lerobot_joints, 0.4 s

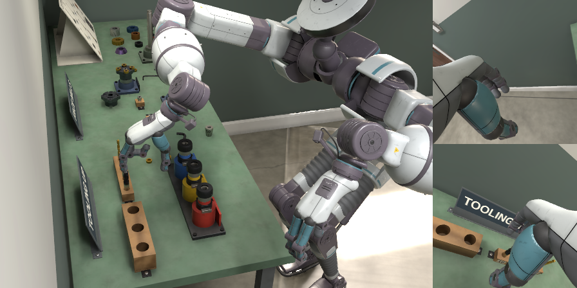R joints 146 19 -103 95 -110 89 -79, 824 38 973, 3 -2 -100, 90 -43 3, 58, tips 22 5 153, 22 114 155, 9 54 93. L joints 142 86 -84 114 73 -83 44, 661 530 1035, 0 1 -100, -95 -31 0, 62, tips 21 -17 154, 34 -99 155, 9 -99 155. Torso joints 278. Camera 1293 1104 1851, -45 -69 -57, -85 53 4
{"right_j1.pos": 146.5, "right_j2.pos": 19.1, "right_j3.pos": -103.2, "right_j4.pos": 94.6, "right_j5.pos": -109.6, "right_j6.pos": 89.1, "right_j7.pos": -79.5, "right_grip.pos": 49, "right_thumb_x.pos": 21.9, "right_thumb_y.pos": 5.3, "right_thumb_z.pos": 153.1, "right_index_x.pos": 21.6, "right_index_y.pos": 113.9, "right_index_z.pos": 154.7, "right_middle_x.pos": 8.6, "right_middle_y.pos": 54.1, "right_middle_z.pos": 92.7, "left_j1.pos": 141.8, "left_j2.pos": 86.0, "left_j3.pos": -84.0, "left_j4.pos": 113.6, "left_j5.pos": 73.4, "left_j6.pos": -83.0, "left_j7.pos": 44.0, "left_grip.pos": 52, "left_thumb_x.pos": 21.0, "left_thumb_y.pos": -16.6, "left_thumb_z.pos": 153.6, "left_index_x.pos": 33.6, "left_index_y.pos": -98.8, "left_index_z.pos": 155.0, "left_middle_x.pos": 8.7, "left_middle_y.pos": -98.8, "left_middle_z.pos": 154.8, "t1.pos": 277.7}

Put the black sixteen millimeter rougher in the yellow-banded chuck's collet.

{"right_j1.pos": 144.9, "right_j2.pos": 29.6, "right_j3.pos": -105.1, "right_j4.pos": 99.2, "right_j5.pos": -115.4, "right_j6.pos": 73.5, "right_j7.pos": -97.1, "right_grip.pos": 29, "right_thumb_x.pos": 21.4, "right_thumb_y.pos": 21.8, "right_thumb_z.pos": 153.2, "right_index_x.pos": 21.6, "right_index_y.pos": 96.4, "right_index_z.pos": 154.8, "right_middle_x.pos": 8.6, "right_middle_y.pos": 54.1, "right_middle_z.pos": 92.6, "left_j1.pos": 141.7, "left_j2.pos": 86.0, "left_j3.pos": -84.1, "left_j4.pos": 113.5, "left_j5.pos": 73.3, "left_j6.pos": -82.9, "left_j7.pos": 44.0, "left_grip.pos": 52, "left_thumb_x.pos": 21.2, "left_thumb_y.pos": -15.7, "left_thumb_z.pos": 153.8, "left_index_x.pos": 33.6, "left_index_y.pos": -99.0, "left_index_z.pos": 155.0, "left_middle_x.pos": 8.7, "left_middle_y.pos": -98.8, "left_middle_z.pos": 154.8, "t1.pos": 278.0}
